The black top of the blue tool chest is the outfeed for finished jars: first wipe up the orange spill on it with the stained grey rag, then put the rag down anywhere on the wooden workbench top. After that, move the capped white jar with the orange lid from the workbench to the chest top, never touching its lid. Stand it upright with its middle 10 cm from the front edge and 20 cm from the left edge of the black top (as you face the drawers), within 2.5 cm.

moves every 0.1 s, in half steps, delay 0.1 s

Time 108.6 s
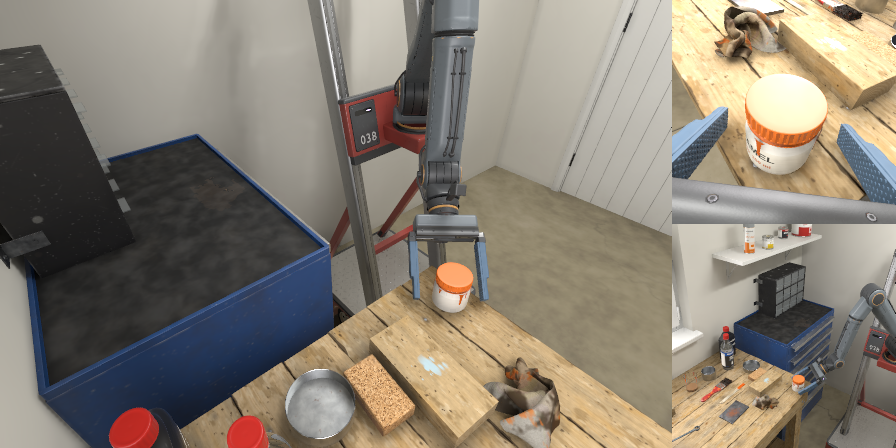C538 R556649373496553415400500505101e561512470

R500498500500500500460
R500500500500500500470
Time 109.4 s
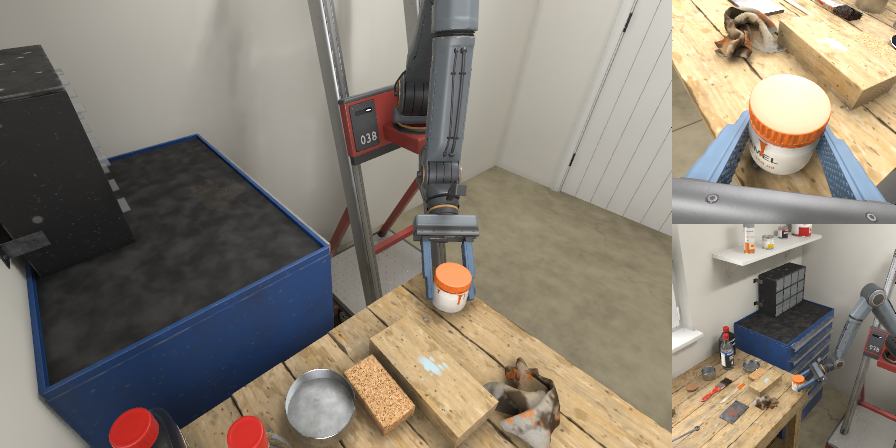C538 R556649373496553415400500505068e561512470

R498478500
R496454500
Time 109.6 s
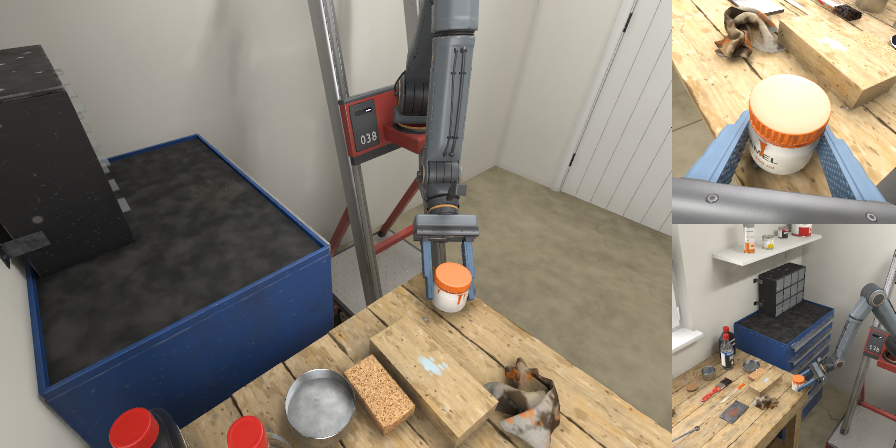C538 R556648373496553415400500505068e561511471

R494428501500498500500
R494410501
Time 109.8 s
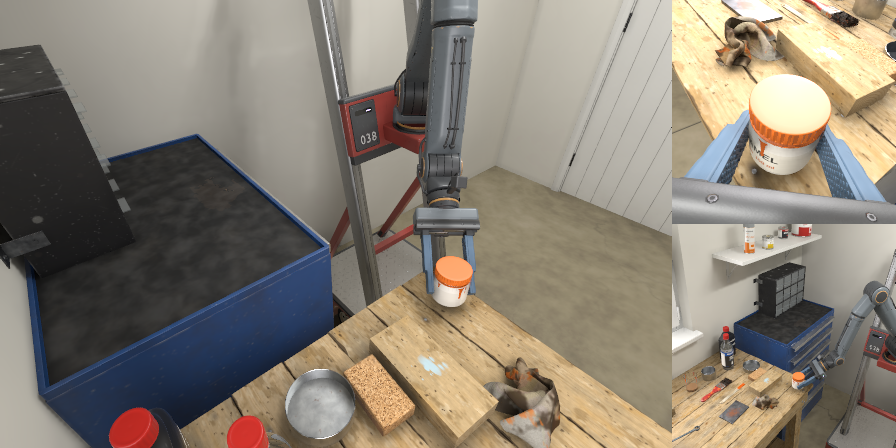C538 R556641373496553416400500504068e561507477

R490394501
R486386501
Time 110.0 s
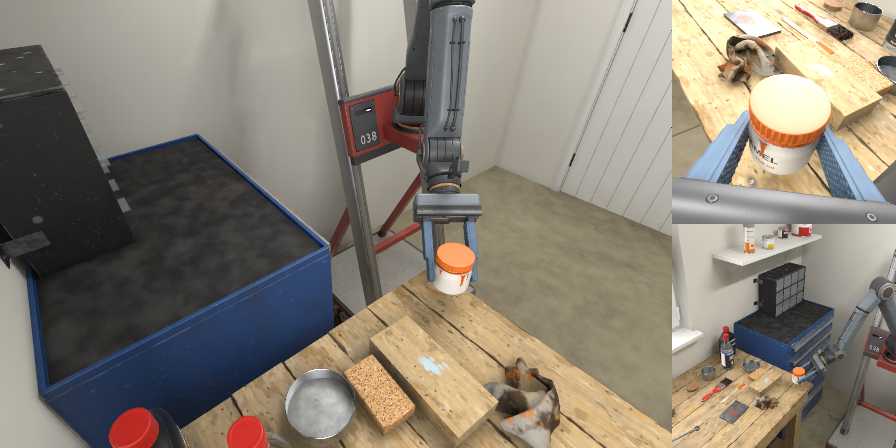C538 R555630373497554416400500504068e561501487

R472386501
R458394500500502500500
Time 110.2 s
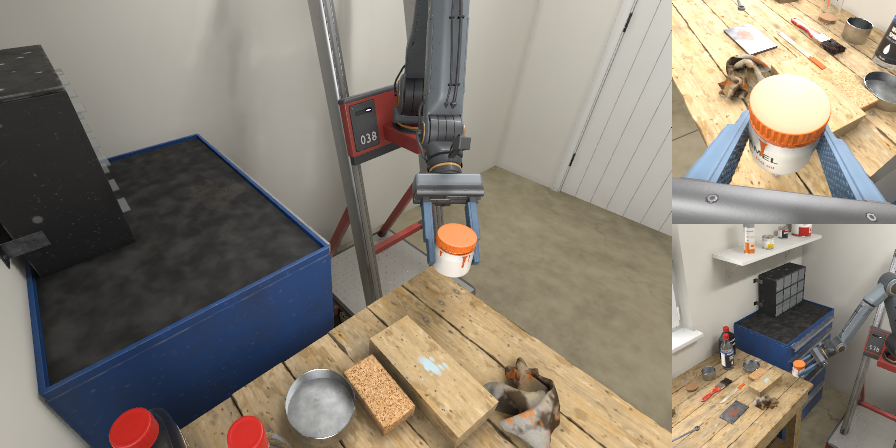C538 R553618373497554416400500504068e561497498

R434408499498508500500
R416424501498512500500
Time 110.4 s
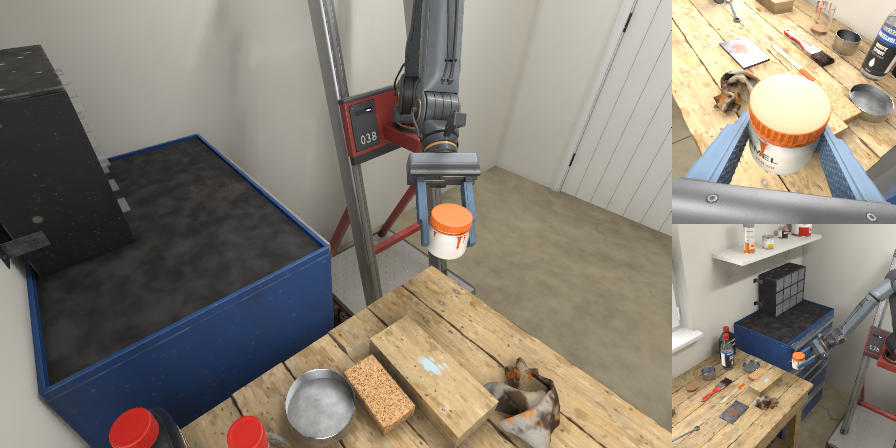C538 R546609373495553416400500506068e560494506

R397446499500514500500
R387468500500516500500
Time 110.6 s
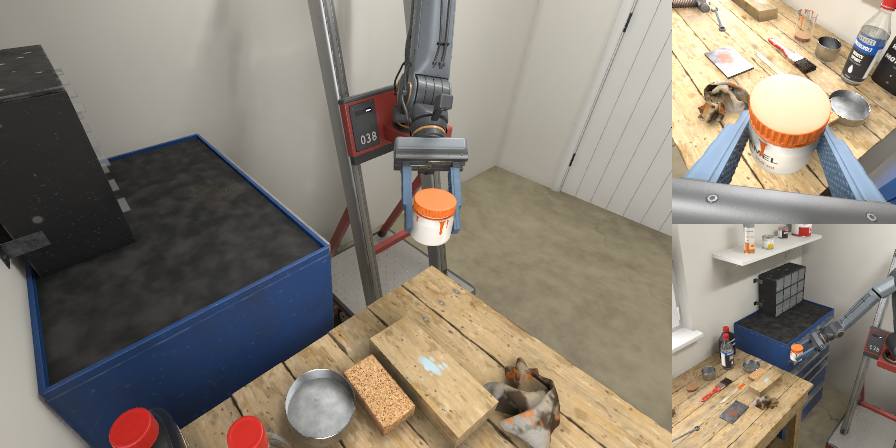C538 R536603373491554416401500511068e559494510

R381484500500518500500
R380494505498518500500
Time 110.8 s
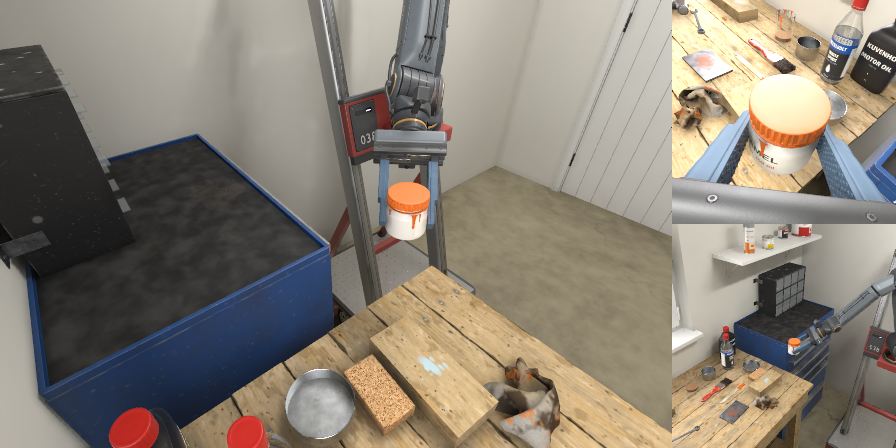C538 R524601373486554417401500516068e557494510

R378498507498518502500
R379500513500518502500
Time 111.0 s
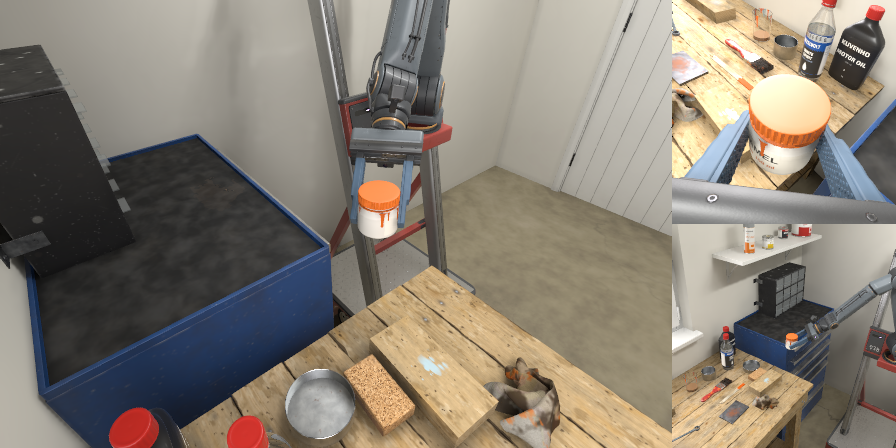C538 R511601374481553417403500522068e554494508

R379498519500518500500
R382498524500516500500
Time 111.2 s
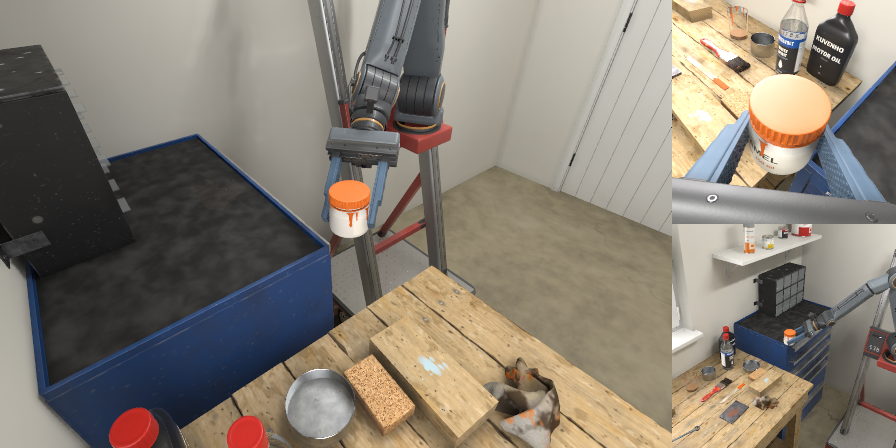C538 R499601376476553419404500528068e552495507

R382498528500516500500
R385498534500518502500
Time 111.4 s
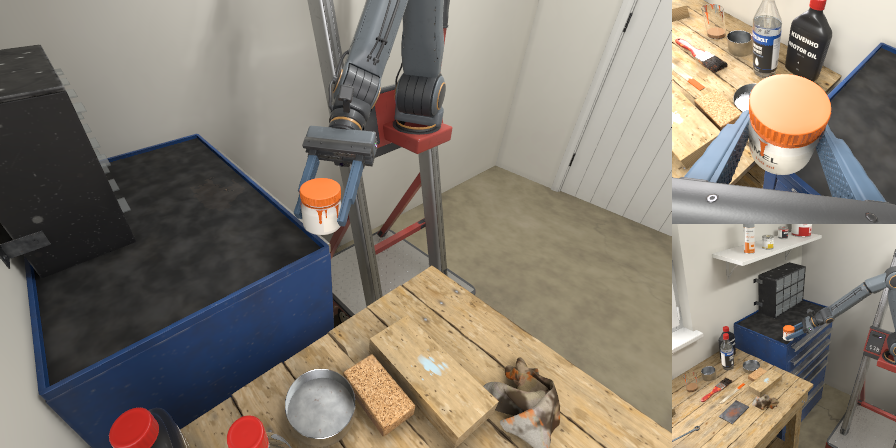C538 R487601379472554420406500533068e548496506

R386498540500518502500
R388498546500518500500
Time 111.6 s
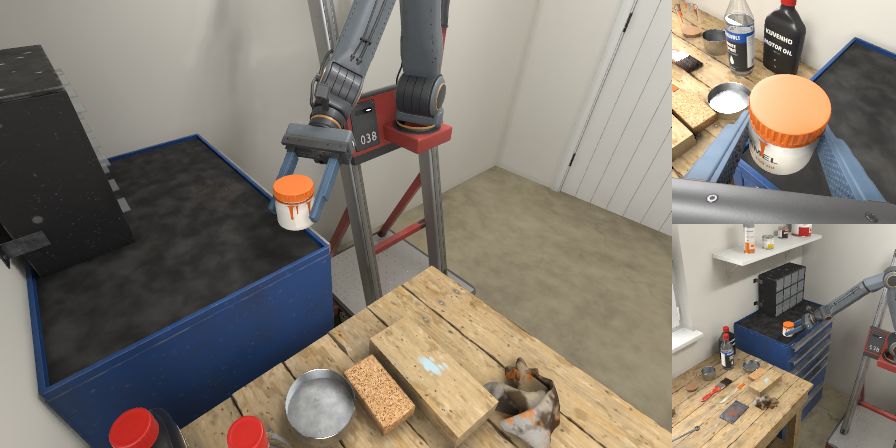C538 R475601383467554422408500539068e546496506

R390498548500516500500
R393498549500516502500
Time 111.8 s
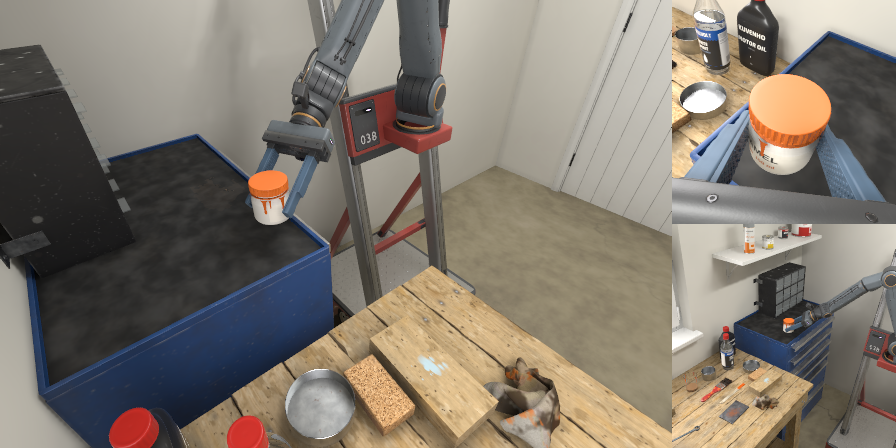C538 R464601388463554424410500544068e543497506

R397504549500516502500
R406510544498514500500
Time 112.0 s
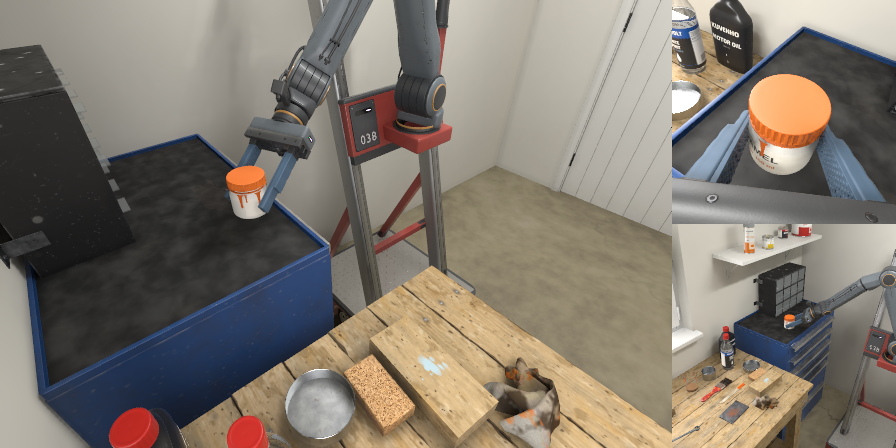C538 R453601393459554426413500549068e539497506

R427528534500512500500
R454546523500508500500
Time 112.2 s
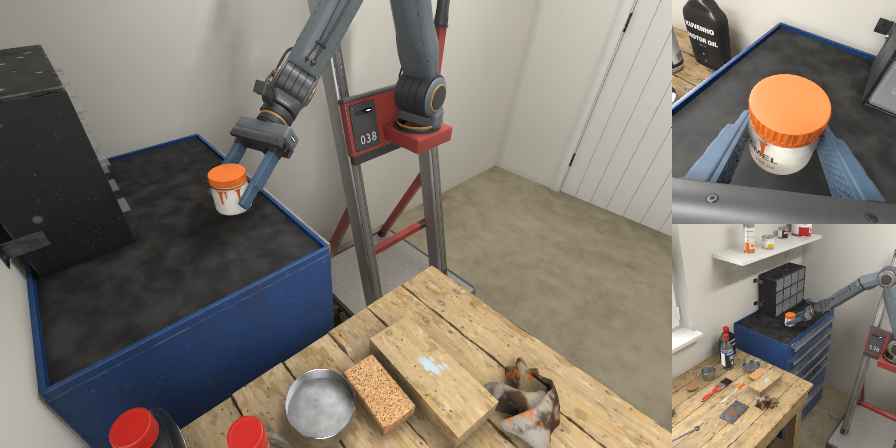C538 R444604397456553428415500552068e535499505

R477546510
R490538505
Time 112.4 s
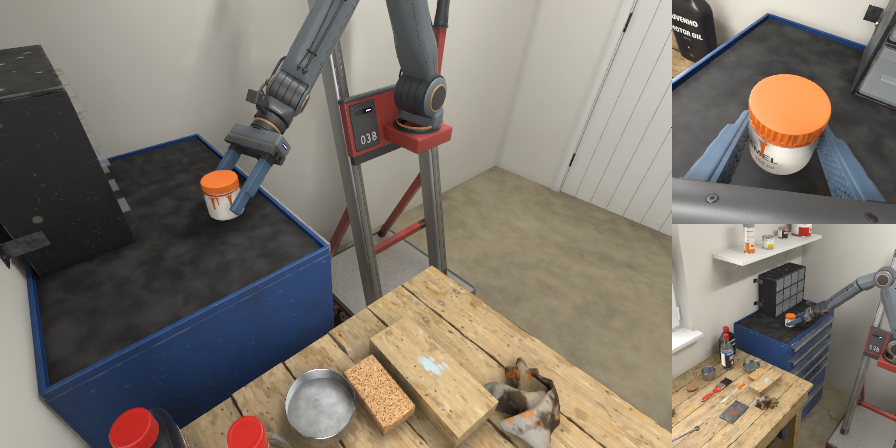C538 R442609398455553429416500554068e532501503

R500520500
hold
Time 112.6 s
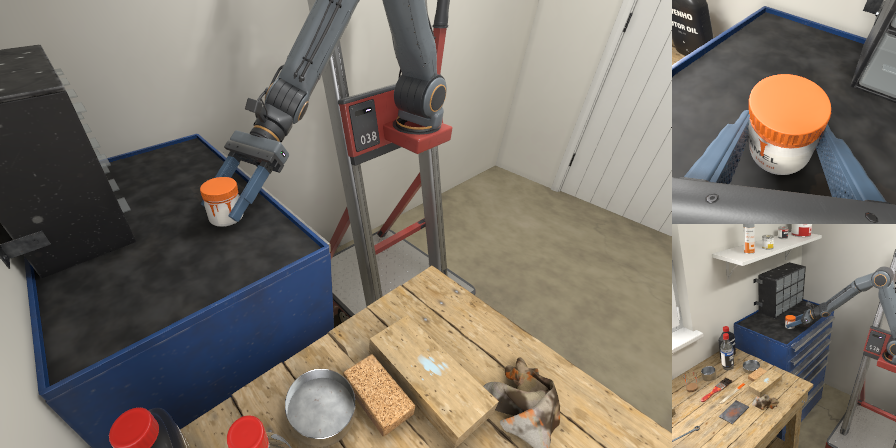C538 R441612398454553429416500554068e530501501

R502500500
hold
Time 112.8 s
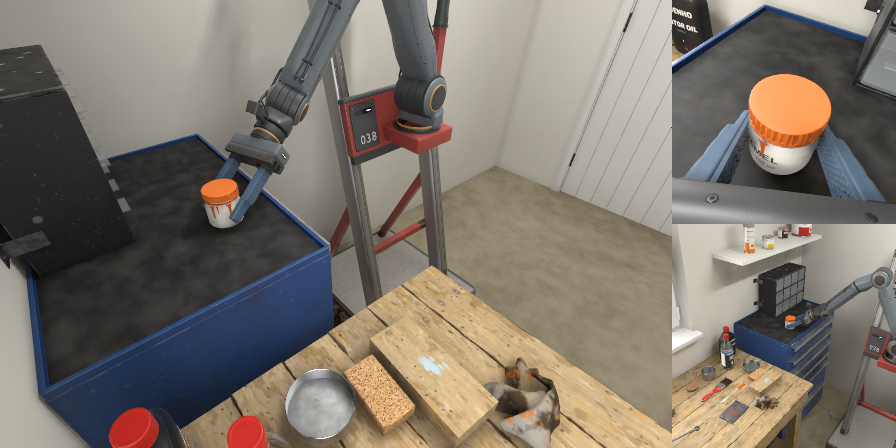C538 R441612398454553429416500554068e530501501

hold
R500502500
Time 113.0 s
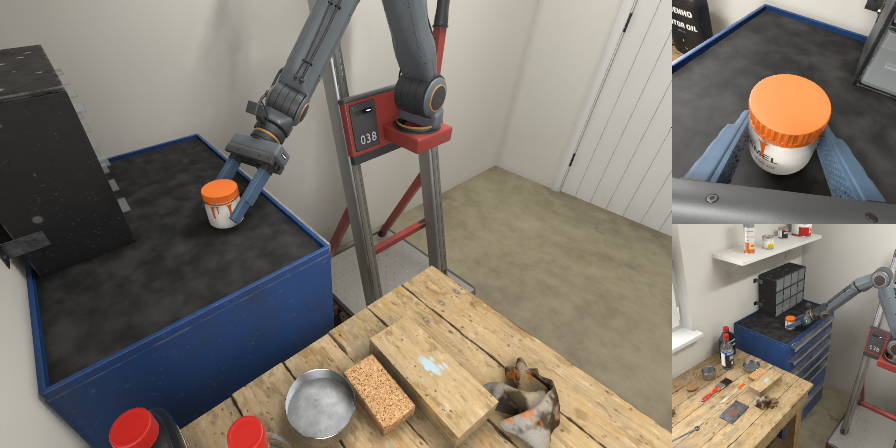C538 R441612398455553429416500554068e530501501

R500508500
R500512500
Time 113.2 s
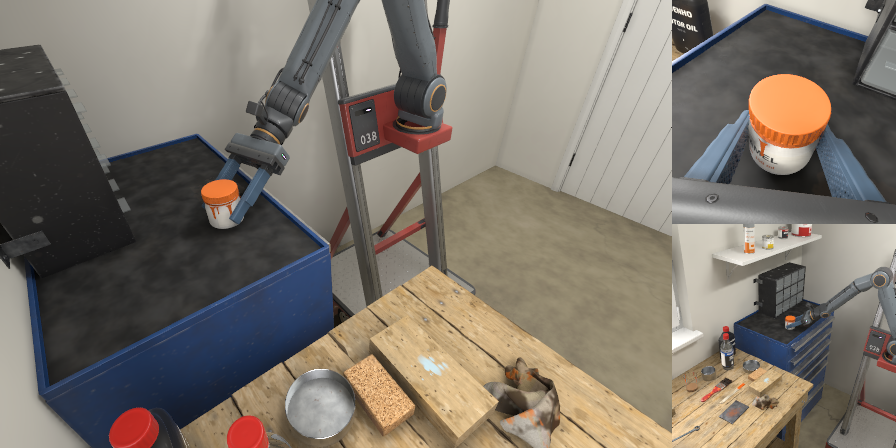C538 R441613398455553429416500554068e530502501

R502512502
R502510502
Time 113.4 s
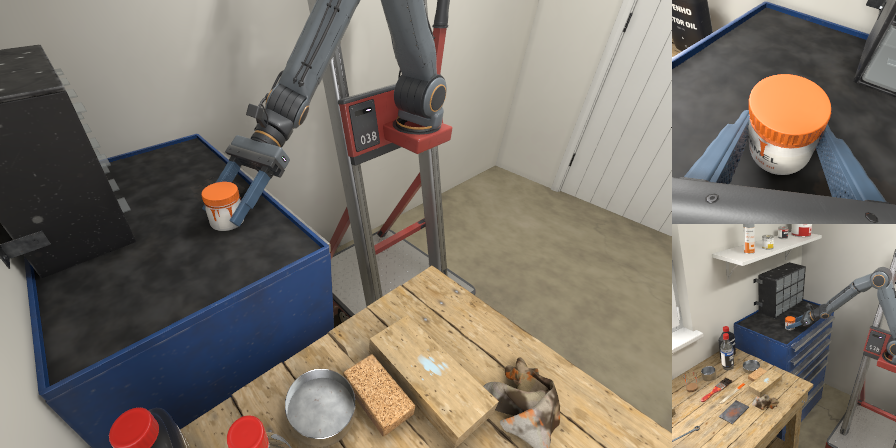C538 R441614398454553429416500554068e529502500

R502512500
R500498500
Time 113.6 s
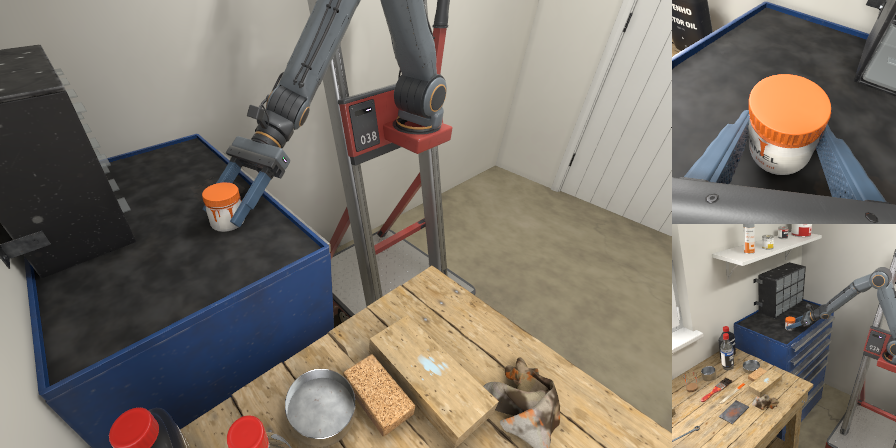C538 R441614398454553428416500554068e529502500

hold
hold
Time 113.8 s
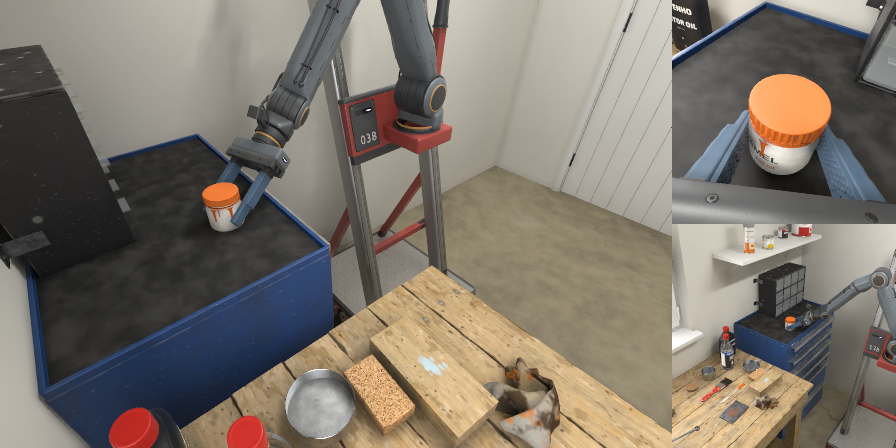C538 R441614398454553429416500554068e530502500

hold
hold
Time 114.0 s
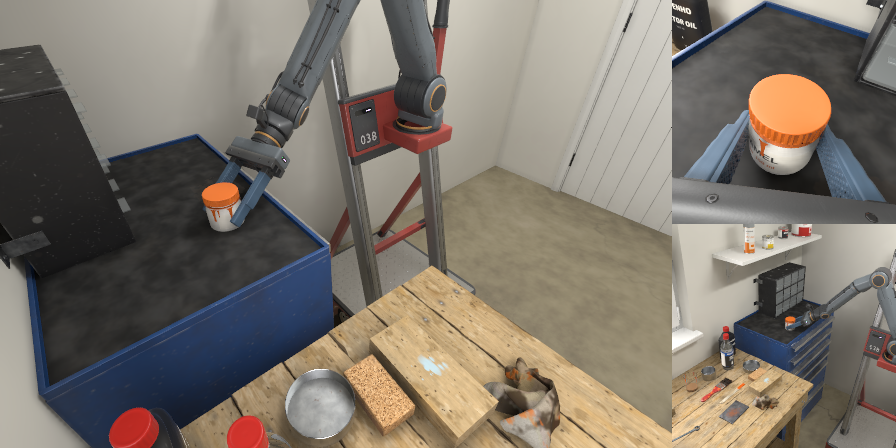C538 R441614398455553429416500554068e529502500

hold
R500500500500500500540
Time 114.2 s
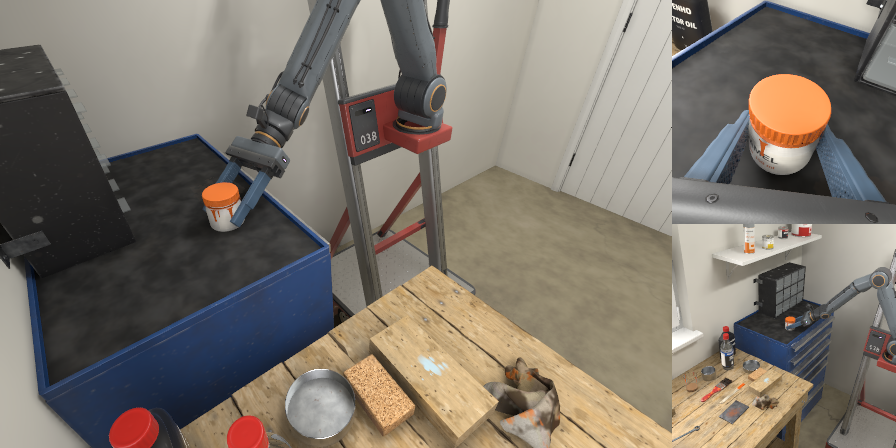C538 R441614398455553429416500554068e529502500

R500500500500500500540
R500500500500500500540
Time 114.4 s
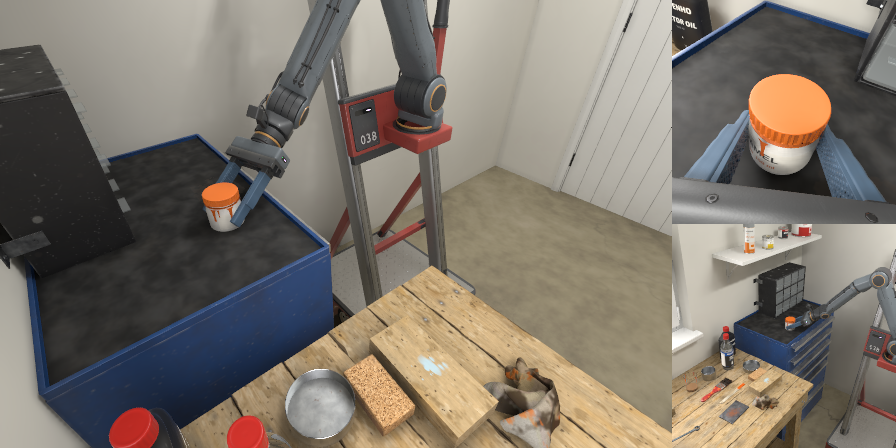C538 R441614398455553429416500554078e529502500

R502500500500500500537
hold
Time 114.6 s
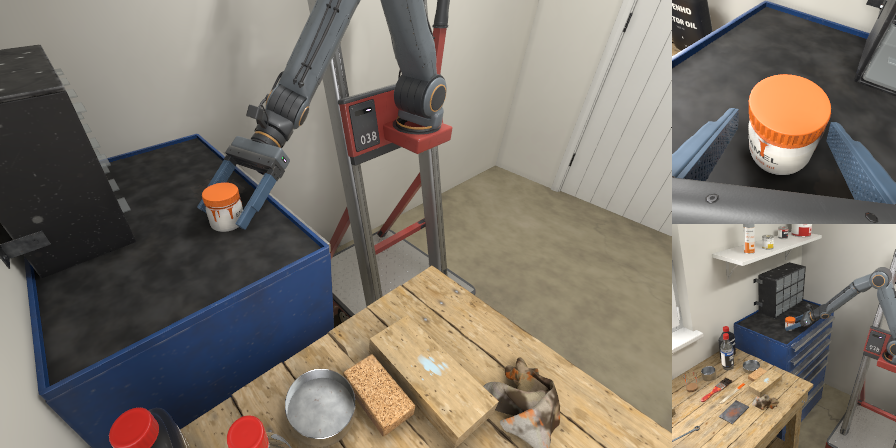C538 R441614398455553429416500554108e529502500

hold
hold
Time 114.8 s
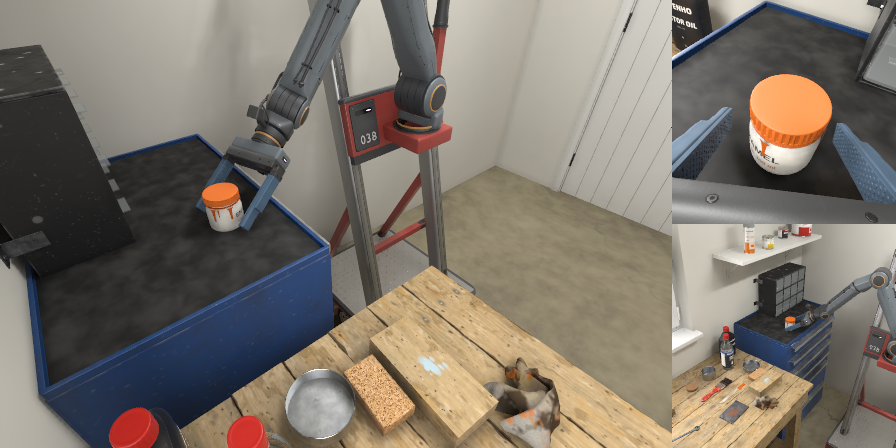C538 R442614398455553429416500554115e530502500

hold
R503494506
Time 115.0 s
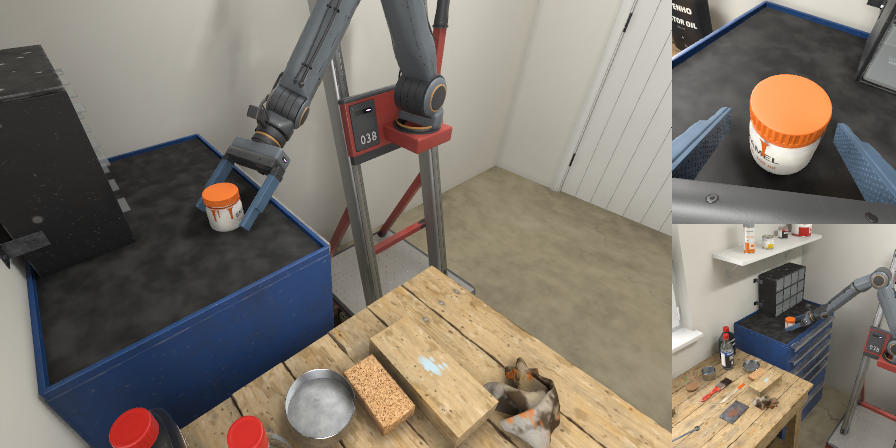C538 R442614398455553429416500554115e530502500

R510484517
R517468528
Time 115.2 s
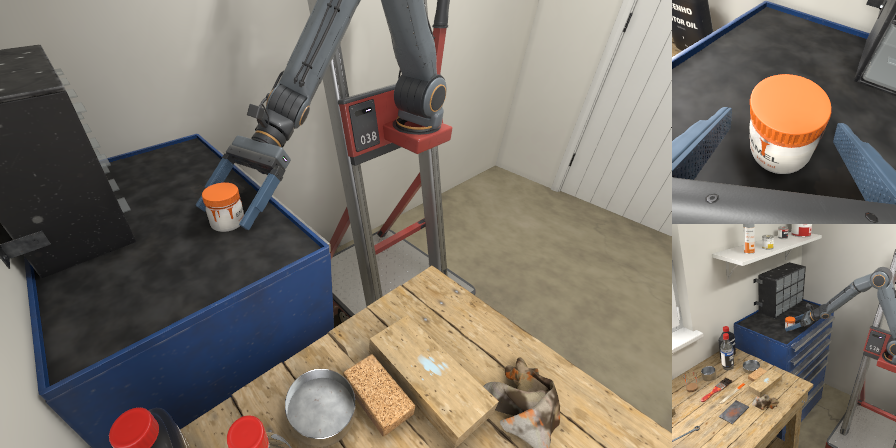C538 R442613400455553429416500554115e531501502

R524456540
R531446549
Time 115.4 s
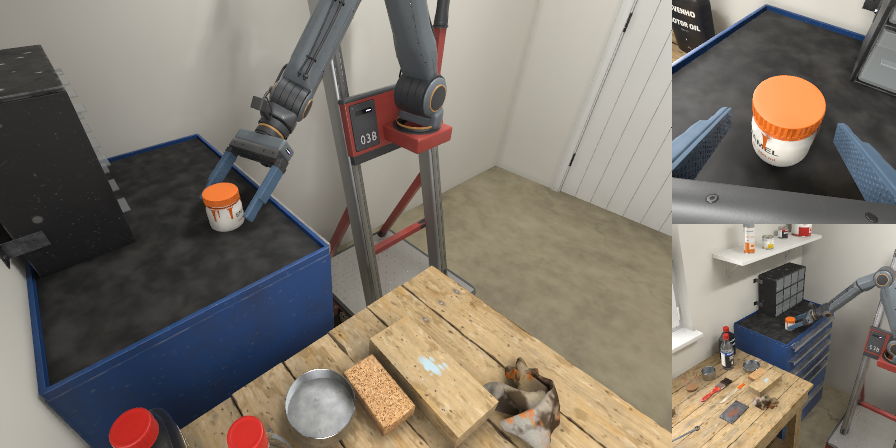C538 R445608403455553429416500554115e535499506

R536440555
R534440555
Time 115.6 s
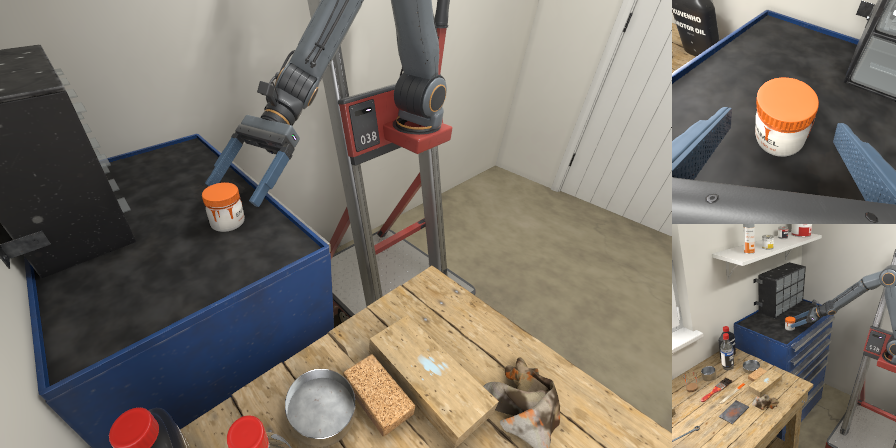C538 R448602409454553429416500554115e542495513

R531446547
R524456538
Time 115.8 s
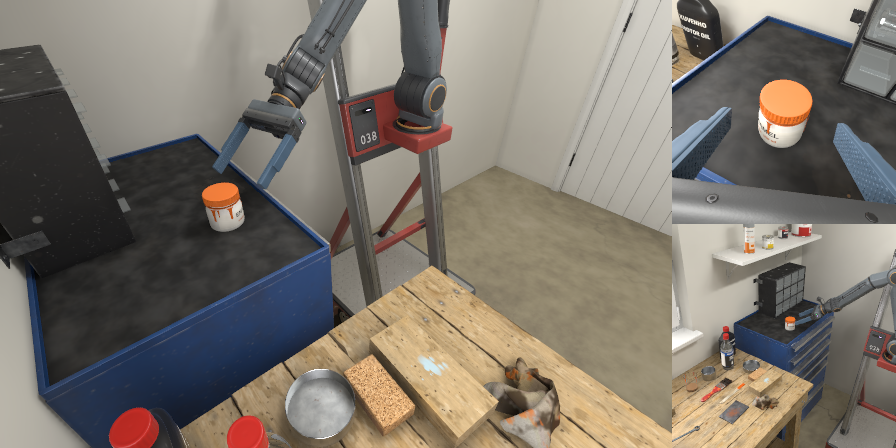C538 R452596414454553429416500554115e548493519

R517468526
R510482517
